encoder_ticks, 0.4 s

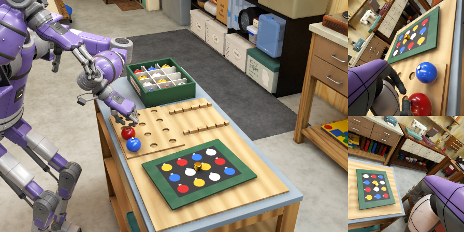R joints 136 54 -50 100 -100 113 -141, 489 -271 408, 0 0 -100, 100 0 0, 96, tips 15 -12 123, 21 106 124, 4 106 125, -13 107 122. L joints 110 14 -86 108 38 -102 76, 511 -28 78, 7 24 -97, -99 12 -4, 5, tips 17 -32 106, 18 -62 108, 6 -43 74, -10 -40 66. Torso joints 349. Base. Camera 1016 -1058 825, -26 81 -53, 96 29 -2
3600,2664,1482,3183,910,3334,445,96,15,-12,123,21,106,124,4,106,125,-13,107,122,3301,2211,1067,3280,2482,886,2910,5,17,-32,106,18,-62,108,6,-43,74,-10,-40,66,349,0,0,2048

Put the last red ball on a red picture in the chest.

3600,2663,1482,3183,910,3334,444,96,15,-12,123,21,106,124,4,106,125,-13,107,122,3283,2221,1051,3281,2459,902,2910,6,17,-33,106,18,-62,108,6,-44,75,-10,-40,65,349,0,0,2048
